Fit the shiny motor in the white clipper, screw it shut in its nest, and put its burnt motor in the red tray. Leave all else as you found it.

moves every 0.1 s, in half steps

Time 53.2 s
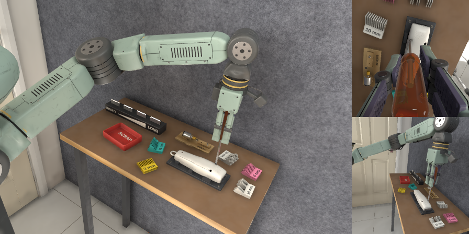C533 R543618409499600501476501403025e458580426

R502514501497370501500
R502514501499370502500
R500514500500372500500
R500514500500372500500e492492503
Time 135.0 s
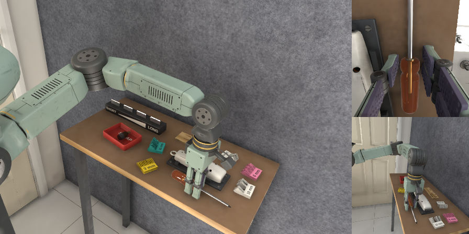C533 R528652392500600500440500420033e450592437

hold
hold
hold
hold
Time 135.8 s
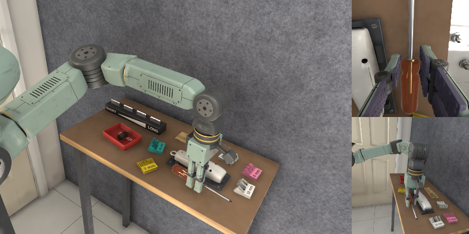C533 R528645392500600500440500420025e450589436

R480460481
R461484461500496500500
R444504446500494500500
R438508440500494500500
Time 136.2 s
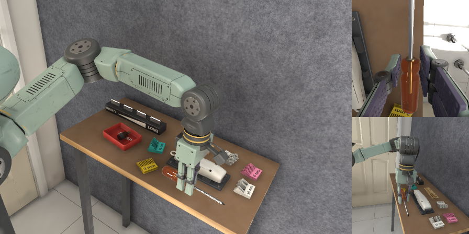C533 R520642383501600500443500418025e447585437

R438510440499494502500e492504507
R437510442499492502500e503524508
R449534450499486502500e506532510
R471576468499478502500e510534507
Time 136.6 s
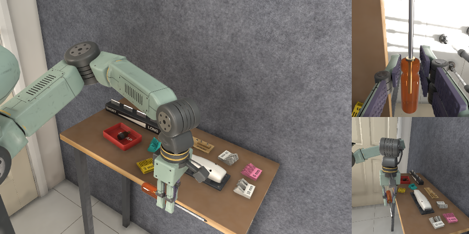C533 R508647372501600500449501414025e446588438

R488598483499464502500e511532505
R493592488500450500500
R495560491500432500500
R497528496500412500500
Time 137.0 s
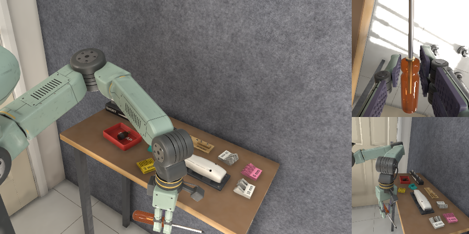C533 R507664370500600500487500401025e449593438

R500504500498398499500
R500498500500394500500
R500496500500394500500e496476494
R500494500500396500500e498504504
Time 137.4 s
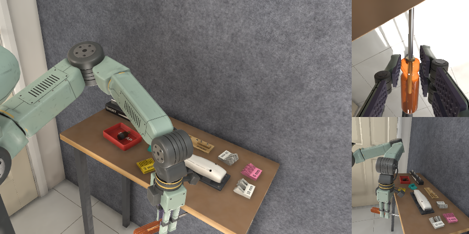C533 R507664370500600500558500418025e448588437

R499482502500414500500
R501464503499440502500e494490499
R505446507500466500500e493492501
R511442514e493512510
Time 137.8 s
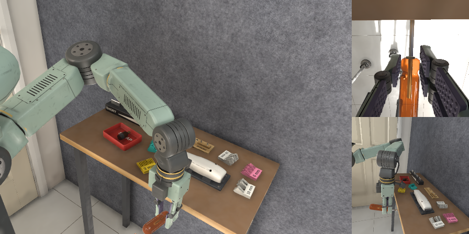C533 R508656371500600500584500446025e447587437

R514448525e495508506
R520454532e491498505
R522462536502500501500
R522474536
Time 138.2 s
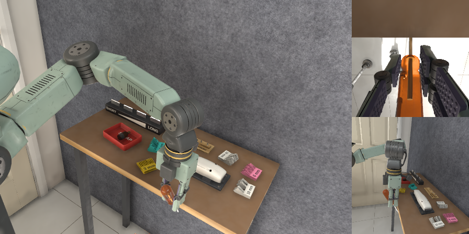C533 R512647378500600500584500446026e445588439

R521484530
R516492526
R512496517
hold
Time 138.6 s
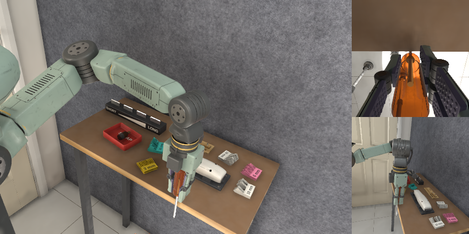C533 R515645382500600500584500446025e445588439

R497486496
R491460487
R490428484
R493402488
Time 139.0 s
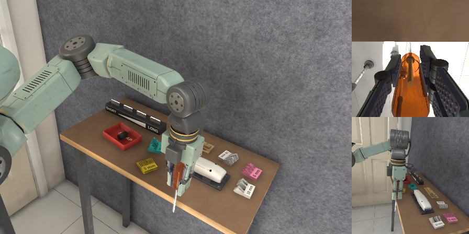C533 R513635380500600500584500446025e444583437

R497392496
R499384497e497456479
R499410497
R499454497
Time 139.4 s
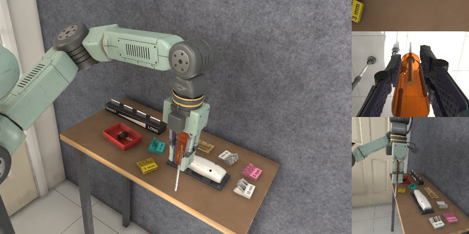C533 R513615379500600500584500446025e443575433

hold
hold
hold
hold
R515492541501456498490e496512509
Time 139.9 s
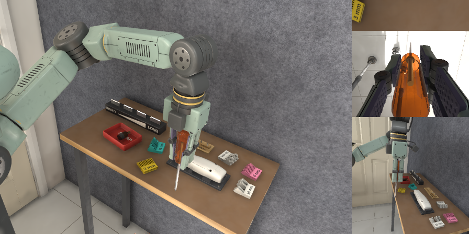C533 R513614380500600500585500448025e443574433

R530486584503414499500e488506510
R537486605503394499500e480490504
R536490603504396500500e485484499
R536494603503396499500e498504504
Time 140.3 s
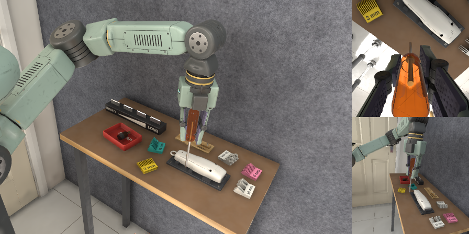C533 R520612400499600502598500519025e441573434

R537500605503396499500e505510503
R538504604502402501500
R538504604502408501500
R538510604503430499500
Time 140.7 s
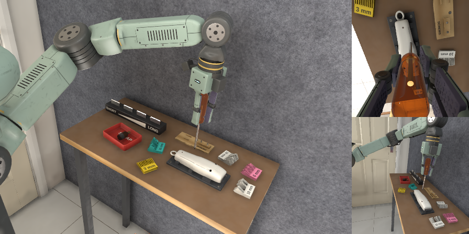C533 R528612422497600501565501576025e443575433

R536518603503456499500
R536522603501476498500
R533526595501486498500
R522532560
